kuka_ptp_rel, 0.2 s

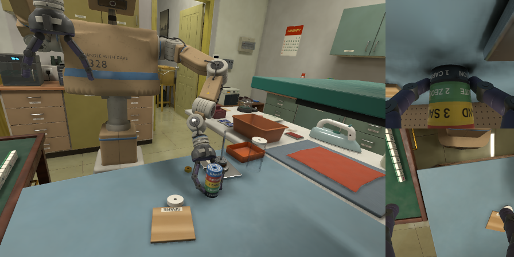R joints 135 -3 -126 68 -74 54 64, 436 -121 353, 0 0 -100, 0 100 0, 126, tips 0 -74 146, 0 74 147. L joints 75 35 -118 79 -15 -36 34, 580 302 20, 71 3 -71, -5 100 -1, 44, tips 0 31 146, 0 -30 147. Torso joints 556. Base. Camera 1049 39 425, -88 33 -35, 32 94 8

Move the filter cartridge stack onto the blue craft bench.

L: PTP_REL {A1 0.47, A2 0.72, A3 -0.18, A4 1.05, A5 -0.06, A6 0.28, A7 -0.50}
L: GRIP(52.1)
L: SET_thumb({thumb_x 0.0, thumb_y 7.0, thumb_z 0.2})
L: SET_index({index_x 0.0, index_y -7.7, index_z 0.4})
